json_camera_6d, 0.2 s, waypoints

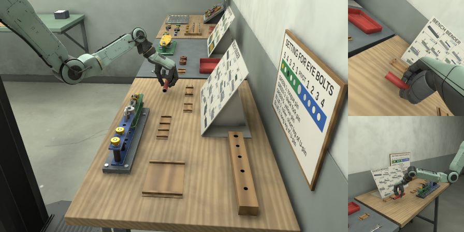R -37 -161 1391, 2 86 51, 100 3 -8, 17, tips 20 38 148, 31 75 149, 9 74 150, -14 52 67. Base. Camera 626, -1 -86 -50
{"arm": {"position": [-0.037, -0.161, 1.391], "rotation": [0.084, -0.507, 0.858, 0.996, 0.026, -0.082], "gripper": 0.017, "thumb": [0.020, 0.038, 0.148], "index": [0.031, 0.075, 0.149], "middle": [0.009, 0.074, 0.150], "ring": [-0.014, 0.052, 0.067]}, "base": [0.000, 0.000, 0.000]}

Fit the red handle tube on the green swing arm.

{"arm": {"position": [-0.084, -0.160, 1.379], "rotation": [0.075, -0.502, 0.861, 0.997, 0.028, -0.071], "gripper": 0.003, "thumb": [0.022, 0.057, 0.142], "index": [0.030, 0.066, 0.147], "middle": [0.008, 0.064, 0.146], "ring": [-0.014, 0.052, 0.067]}, "base": [0.000, 0.000, 0.000]}
